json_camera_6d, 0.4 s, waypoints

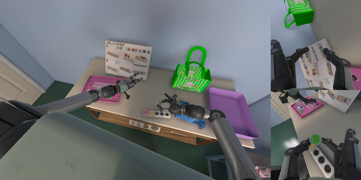R 172 99 734, -70 -10 71, 63 -56 54, 19, tips 0 -19 144, 23 88 141, 0 17 146, -23 79 145. L -12 -47 803, 71 -26 65, -47 51 72, 39, tips 0 29 145, 23 -100 132, 0 -28 147, -23 -103 129. Base. Head 22 55. Camera 790, 0 -57 -82
{"right": {"position": [0.172, 0.099, 0.734], "rotation": [-0.341, -0.826, -0.448, 0.628, -0.555, 0.545], "gripper": 0.019, "thumb": [0.000, -0.019, 0.144], "index": [0.023, 0.088, 0.141], "middle": [0.000, 0.017, 0.146], "ring": [-0.023, 0.079, 0.145]}, "left": {"position": [-0.012, -0.047, 0.803], "rotation": [0.520, 0.818, -0.245, -0.470, 0.514, 0.718], "gripper": 0.039, "thumb": [0.000, 0.029, 0.145], "index": [0.023, -0.100, 0.132], "middle": [0.000, -0.028, 0.147], "ring": [-0.023, -0.103, 0.129]}, "base": [0.000, 0.000, 0.000], "head": [0.385, 0.962]}

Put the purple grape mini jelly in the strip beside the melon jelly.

{"right": {"position": [0.152, 0.137, 0.773], "rotation": [-0.541, -0.723, -0.429, 0.520, -0.689, 0.505], "gripper": 0.004, "thumb": [0.000, -0.013, 0.143], "index": [0.023, 0.090, 0.139], "middle": [0.000, 0.007, 0.143], "ring": [-0.023, 0.078, 0.144]}, "left": {"position": [-0.073, -0.068, 0.851], "rotation": [0.851, 0.213, -0.481, -0.042, 0.939, 0.341], "gripper": 0.039, "thumb": [0.000, 0.029, 0.145], "index": [0.023, -0.103, 0.128], "middle": [0.000, -0.028, 0.147], "ring": [-0.023, -0.103, 0.129]}, "base": [0.000, 0.000, 0.000], "head": [0.383, 0.962]}
